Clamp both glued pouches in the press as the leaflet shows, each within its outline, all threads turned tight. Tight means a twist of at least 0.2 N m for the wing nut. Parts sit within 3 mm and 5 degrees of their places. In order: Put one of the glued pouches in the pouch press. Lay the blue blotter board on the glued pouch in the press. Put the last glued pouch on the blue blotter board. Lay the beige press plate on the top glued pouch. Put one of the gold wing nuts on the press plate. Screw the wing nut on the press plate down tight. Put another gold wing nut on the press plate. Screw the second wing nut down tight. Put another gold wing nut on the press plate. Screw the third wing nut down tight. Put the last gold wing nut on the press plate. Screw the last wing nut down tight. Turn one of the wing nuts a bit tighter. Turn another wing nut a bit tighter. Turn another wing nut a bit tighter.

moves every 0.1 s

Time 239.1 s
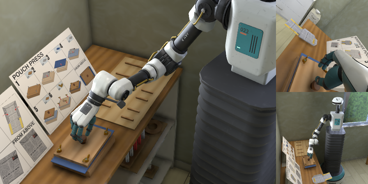C539 R443772519481598498441487420027t515526625i524567625m506567625r490540566l479539559e526738592

R500496501502481500500
R499495501502481500500
R499494501502481500500
R499493502502482500500
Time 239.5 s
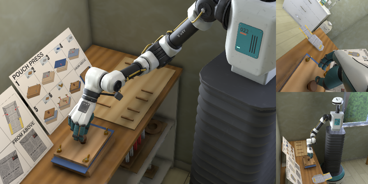C539 R443770520482598496466490407027t515526625i524567625m506567625r490540566l479539559e519732596

R499493503502482500500
R501493505502481499500
R503494506502481499500
R505495507503481499500
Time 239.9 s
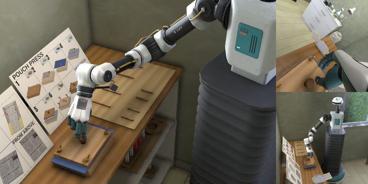C539 R443768522484598494492493401027t515526625i524567625m506567625r490540566l479539559e512726599

R507496508503481499500
R510499510504482498500
R512501511504482498500
R514502512504481498500
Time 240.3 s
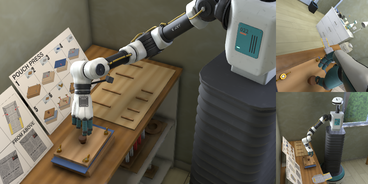C539 R446768525487599495516498401027t515526625i524567625m506567625r490540566l479539559e509723599

R515504512504482498500
R517505513504482497500
R518506514503482497500
R519506515503481496500
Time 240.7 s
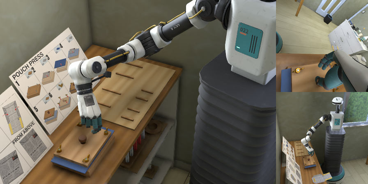C539 R453771532491600498544502410027t515526625i524567625m506567625r490540566l479539559e508722600

R519506516503481496500
R519505515502482496500
R518505515502484496500
R515504512501487496500
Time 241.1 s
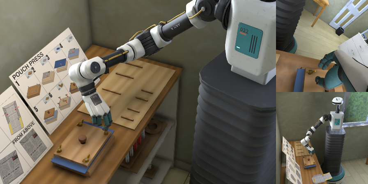C539 R461774539497600499566502425027t515526625i524567625m506567625r490540566l479539559e508722600

R511502509501490497500
R507500504
R503499501500498499500
hold
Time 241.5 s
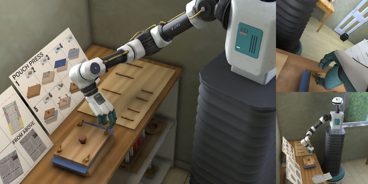C539 R464775541500600500573500432027t515526625i524567625m506567625r490540566l479539559e508722600

hold
R501504497501503501500t500504500i500496500m500496500
R500510495501505501500t500509498i500497499m500496499
R501512496t500503500i500497500m500497500
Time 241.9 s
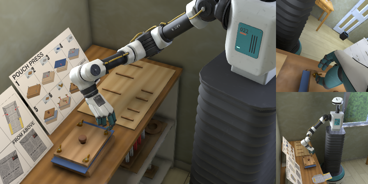C539 R463777540499600500571501429020t515530624i524565625m506564625r490540566l479539559e509723599

R501512498t500509498i499496499m500496499r500500499l500500499
R501511499t500498501i500499501m500500501r500500501l500500501
R501509499t500506498i500498499m500497499r500500499l500500499
R501506499t500496501i501501501m500501501r500500501l500500501
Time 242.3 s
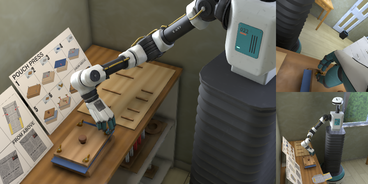C539 R463783540499600500570501429013t515534624i523562625m506562625r490540566l478539559e510726596

R500503500500502500500
R501501500500510500500t500495502
R501499500500520500500t500498501m500501500
R502499500501534501500t500499500
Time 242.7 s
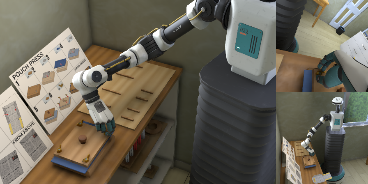C539 R463784540500600501559501419018t515530625i524563626m506563626r490540566l478539560e512725600

R502499499500544501500
R502498499499546501500
R500498499499542501500
R499499498500541500500m499496499
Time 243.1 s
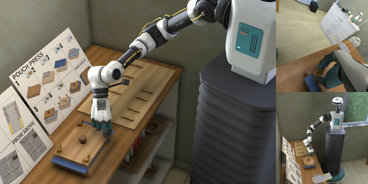C539 R464784539499600501502501400021t512529625i524563626m507567626r490540566l478539560e518720617

R499499498500541501500t504502500
R499499498500541501500m499495498
R499499498500542501500t505503500m498494498
R498499498500543501500
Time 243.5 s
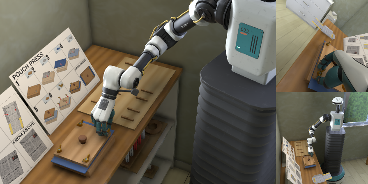C539 R464784538500600501446500416022t512528625i524563626m507566626r490540566l478539560e529727618

R498499499500541501500t506504499m498493497
R498499499501538501500
R498499500501535501500t507505499m498492497
R499499500501531501500t508506499m498492497
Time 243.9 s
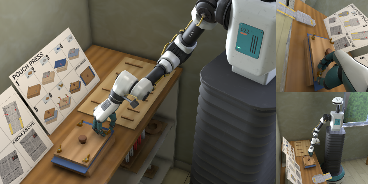C539 R463784538500600500410500456023t511527625i524563626m507566626r490540566l478539560e541739607

R499499501501527500500t510507499
R499499501501524500500t511507499m498491497
R500499501501519500500t513508499
R500499502501515500500t514509498m498490496
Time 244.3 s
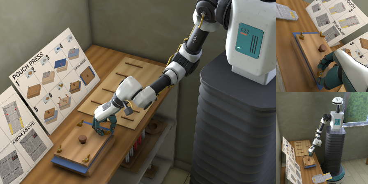C539 R463784538500600500401500487023t510527624i524563626m507566626r490540566l478539560e546744596

R500499502501509500500t515510498
Rt515510498m498489496
Rt516511498m498489496
Rt517512498
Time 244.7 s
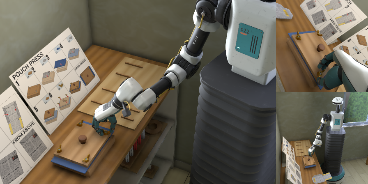C539 R462784538499600500400499494023t510527624i524563626m507565626r490540566l478539560e546745594

Rt518508498i500504500m497493496
R501499502501497500500t518508497
R501499501501492500500t519508497
R501498501501488500500m498493496
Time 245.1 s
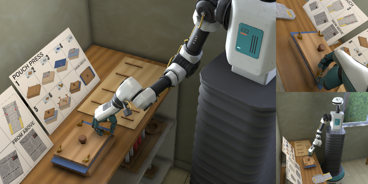C539 R463784538499600500401500488024t513527624i524567626m506566625r490540566l478539560e546744596

R502498501500484500500t518508497m498494496
R502498501500482500500
R501497500500482500500m499495497
R501497500500484500500t512505499m499495498
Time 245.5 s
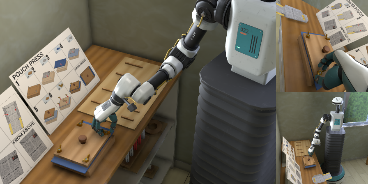C539 R463784539500600501407500463022t520530623i524567626m505565624r490540566l478539560e543740604

R501496499500486501500t510504499
R502494498500490501500t507503500m499496499
R501491498500493500500t505502499m500497499
R499480498500495500500t504502500
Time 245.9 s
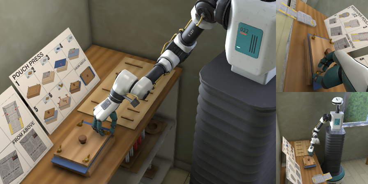C539 R463783538499600501415499448022t527529624i524567626m504564624r490540566l478539560e539737610

R496471498500494500500t498502500m501499500
R490472495501490501500t491497501m502504502
R482477493502486502500t489496501m502505502
R477483491502483503500t491496501
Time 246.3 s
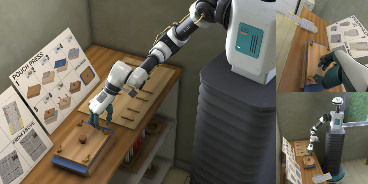C539 R459772537497600502423499437023t520529624i524567626m506566625r490540566l478539560e529730614

R476487491502481504500t495498500
R478489492501481504500
R480490495501481504500
R483492497501481503500
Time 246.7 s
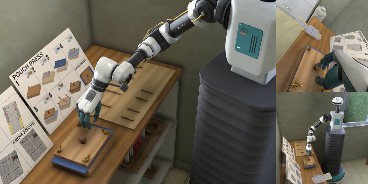C539 R449768534491600503443497418026t515527624i524567626m507567625r490540566l478539560e519724613

R485494498501481503500
R488496499502481502500
R490498500502481501500
R492500501501480500500
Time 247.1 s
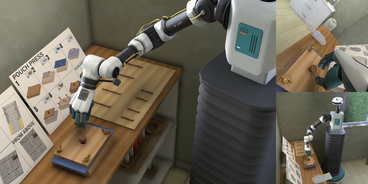C539 R443767534488599502468498405026t515527624i524567626m507567625r490540566l478539560e513720611

R493501503501480499500
R492500504502481498500
R491498506502481497500
R491497508501480497500
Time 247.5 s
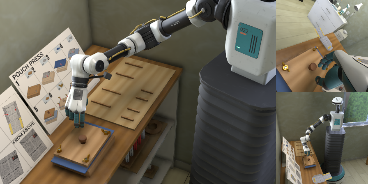C539 R439768536490599501496501400026t515527624i524567626m507567625r490540566l478539560e507718606

R491498510501481497500
R492500515501481497500
R494504519501481496500
R497509524501481496500
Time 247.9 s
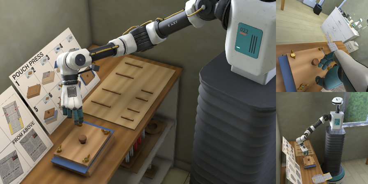C539 R435768542495600500524502403026t515527624i524567626m507567625r490540566l478539560e501716598

R501513525501482497500
R504513523501485498500
R505510517500489498500
R504504509
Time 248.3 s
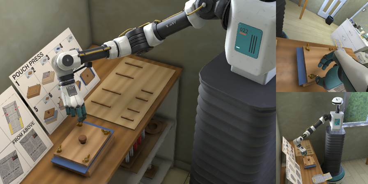C539 R436774551499600500545500411026t515527624i524567626m507567625r490540566l478539560e499714592

hold
R502498500501500500500
hold
hold
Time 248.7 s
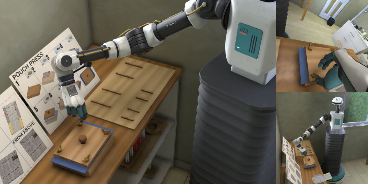C539 R436775552500600500546501411026t515527624i524567626m507567625r490540566l478539560e498714591

R501504501500503500500t500504500i500496499m500496500
R501510502500505500500t501508499i499495499m500497500r500500499l501500499
R501514501t500503500i500497500m500497500r499500500l501500500
R501513500t500508498i499496499m500497499r500500499l500500499
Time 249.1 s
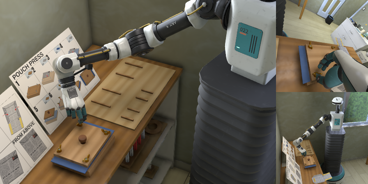C539 R436778553500600500542500409017t516532624i524563625m507564625r490540566l479539560e499715590

R502510499t499498500i500501500m500501500r500500501l500499500
R502507500m500500501l500500501
R502505500t500496501i500502501l500500501
R502504500500502501500
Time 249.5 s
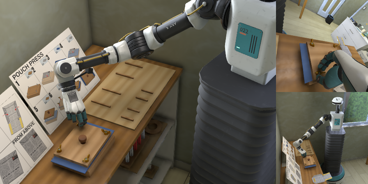C539 R436783553500600500542500409018t515531624i523564625m507563626r490540567l479539560e499716587

R502501500500512501500r500500499l500500499
R501499500500524500500
R502498500500535500500
R502498500500541501500
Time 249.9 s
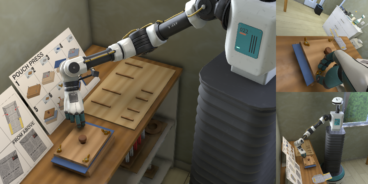C539 R436784552500600501513501401019t515530624i523564626m507564626r490540566l478539559e504718599

R502498500500541501500
R500498499499538500500m499498499
R499498499499536500500
R499499499500535501500m499497498
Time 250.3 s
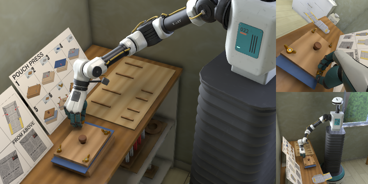C539 R436784552500600501458501409019t515530624i523564626m506565626r490540566l478539559e512717613

R500498498500535501500m500497498
R501498498500535501500m500497498
R500498499500537501500
R499499499500539501500m499496499
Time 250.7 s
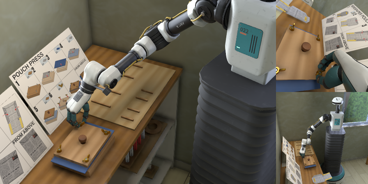C539 R436784551500600500419500441019t515530624i523564626m507565625r490540566l478539559e520724613

R499499499500540501500
R499498500501538500500
R500499500501535500500m500495499
R500499501501531500500
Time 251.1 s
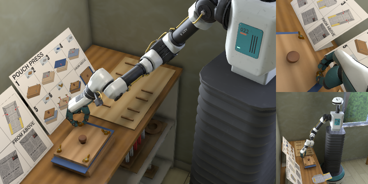C539 R435784551500600500400500492021t513529624i523564626m507565626r490540566l478539559e525734602

R500499501501527500500m499494498
R500499501501524500500t504503500
R501499501501519500500
R502499502500515500500t506505500m498494497
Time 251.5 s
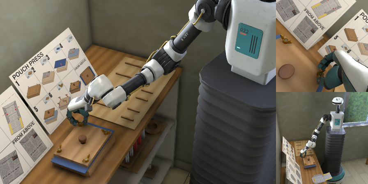C539 R435784551500600500403500526022t511527625i523564626m507565626r490540566l478539559e526738591

R502499502500509500500t508505500m498493497
R502499502501504500500t509506500
Rt510506499
Rt510507499m498492497
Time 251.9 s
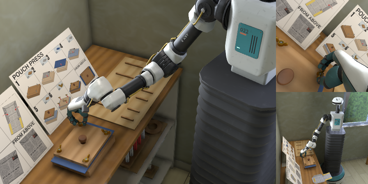C539 R435784551499600500406499533022t511528625i523564626m507565626r490540566l478539559e526738589

Rt511507499
Rt511508499m498491497
hold
Rt512508498m499491496
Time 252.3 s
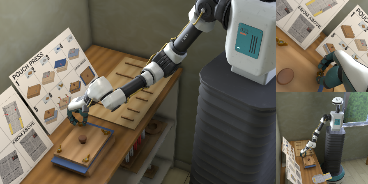C539 R435784551499600500406499533021t512528625i523564626m506565626r490540566l478539559e526739589

hold
R502499501500498500500t512504498i500504500m498495496
R502499501500494500500t512504498
R502498501500489500500t512504498m498496497
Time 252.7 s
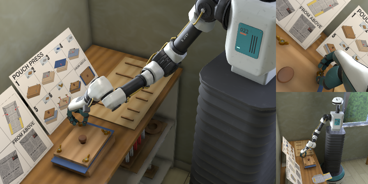C539 R435784551499600500404499529023t514528624i523567626m506565625r490540566l478539559e526738590

R502498501500485500500t512503499
R501498501500483500500m499496498
R501497500500483500500t509502499m499497498
R501496499500486500500t507501500m500498499
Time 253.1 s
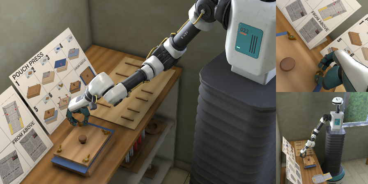C539 R435784551500600501400500506022t520529624i523568626m505564624r490540566l478539559e526736598

R501495499500490501500t504501500m500499500
R501489498500493501500t502500500
R501481498500495500500t500501500m500500501
R501474496500494500500t498500500m501501501
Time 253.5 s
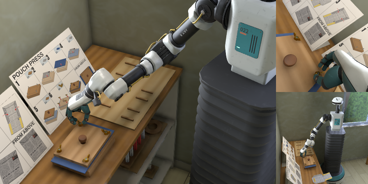C539 R435780551499600501400499494023t523528624i523568626m505564624r490540566l478539559e524733602

R503472492500490501500t494498501m501503501
R504476488500486503500t493498501
R504484485501483503500
R504489483501482504500
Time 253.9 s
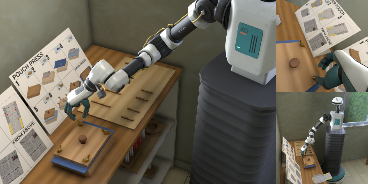C539 R436771547496600501403496476026t516527625i523568626m506567625r490540566l478539559e522729607

R505491482501482504500
R505492483501482504500
R504493484501481504500
R504494484501481504500
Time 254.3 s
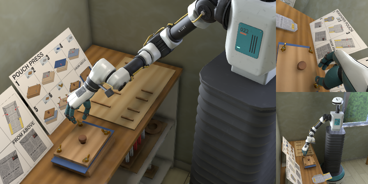C539 R438769540490599501413491451026t516527625i523568626m506567625r490540566l478539559e521729608

R504495485501482504500
R503496485501482503500
R502496485502481503500
R501497485502481503500
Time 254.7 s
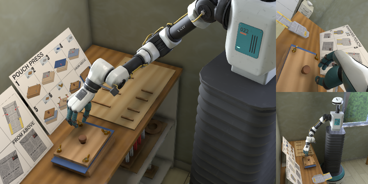C539 R439767534485599500430489429026t516527625i523568626m506567625r490540566l478539559e520728607

R501498485501481502500
R501498484501482501500
R501498484502482501500
R502498483502481500500
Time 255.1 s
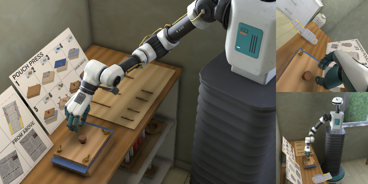C539 R439767527483598498452490413026t516527625i523568626m506567625r490540566l478539559e517728603

R503497483502481499500
R504497483502481498500
R505497483502481498500
R505496483502481498500
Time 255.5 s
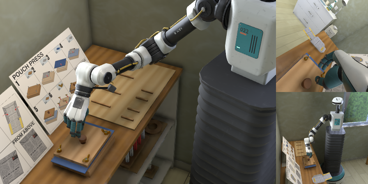C539 R440767520485599497478493403026t516527625i523568626m506567625r490540566l478539559e513728595

R505496484502481498500
R505498485502482498500
R504499486502482498500
R504501487503481498500
